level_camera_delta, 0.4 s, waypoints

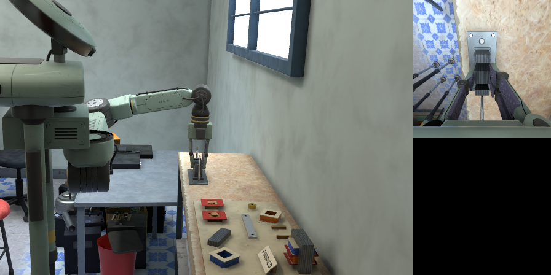R -7 472 1602, 0 100 0, 100 0 8, 28. Base. Camera 531, 1 23 97, 100 -5 0

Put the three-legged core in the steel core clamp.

R499500500500500500516 B499500500
